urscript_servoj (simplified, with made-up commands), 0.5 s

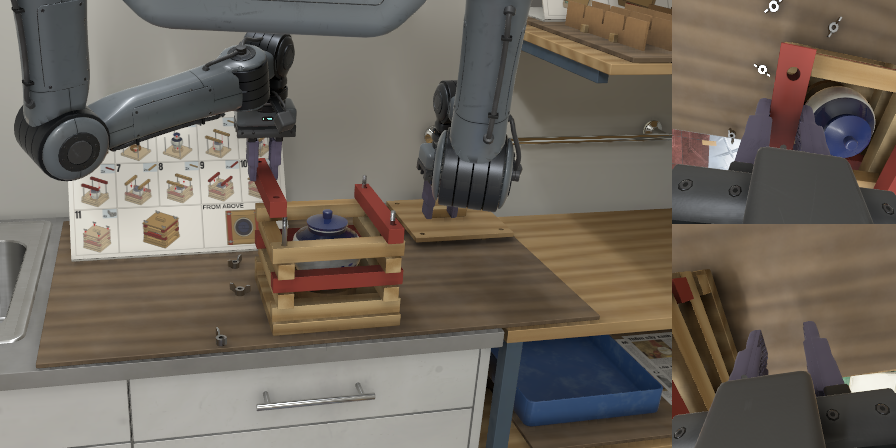R joints 2 -2 9 94 -24 -85 0, 472 -252 161, 17 4 -98, 26 -97 0, 36. L joints 9 11 -47 107 27 -102 35, 406 59 240, 16 5 -99, 26 -96 0, 25. Torso joints 772. Base. Camera -885 -87 680, 92 1 -38, 3 -100 4
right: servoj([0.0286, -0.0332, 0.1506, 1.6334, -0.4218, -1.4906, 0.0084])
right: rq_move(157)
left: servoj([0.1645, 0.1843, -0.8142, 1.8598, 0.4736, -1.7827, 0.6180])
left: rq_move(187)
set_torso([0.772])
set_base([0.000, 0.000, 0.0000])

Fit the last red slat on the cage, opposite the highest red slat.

right: servoj([0.0290, -0.0340, 0.1515, 1.6330, -0.4222, -1.4909, 0.0078])
left: servoj([0.1700, 0.1505, -0.8252, 1.7997, 0.4720, -1.7431, 0.6254])
left: rq_move(255)
